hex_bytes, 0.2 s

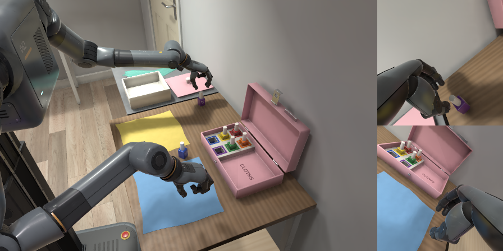R -21 668 521, 1 100 1, 94 -1 35, 37, tips 16 20 124, 26 73 125, 6 73 125, -13 40 66. L 27 692 1145, 9 100 1, -96 8 -27, 36, tips 17 -21 123, 26 -73 125, 6 -73 125, -13 -40 67. Base. Camera 793, -3 63 78, 100 5 0

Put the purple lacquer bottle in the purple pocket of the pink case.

8008008008008008009D08008008008008008008008008008008008008017FC8018018017F2A00800800800800800800800800800800800800800800800
